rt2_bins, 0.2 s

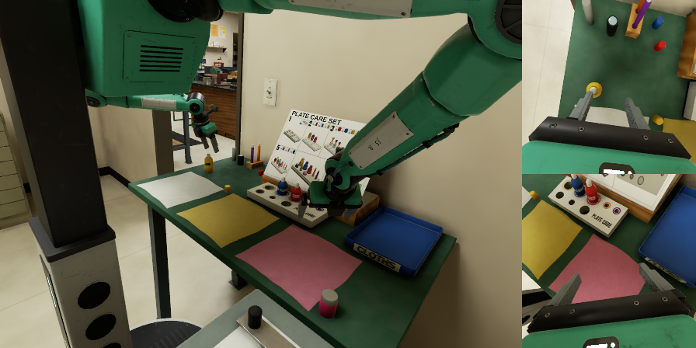R 356 -354 146, 40 38 -83, 71 -71 2, 110. L 493 310 130, 34 0 -94, 1 -100 0, 60. Base. Camera -231 -664 507, 68 63 -38, 69 -72 6

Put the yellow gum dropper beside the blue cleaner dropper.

0 128 128 128 128 128 128 0 128 148 127 128 128 128 115 128 128 128
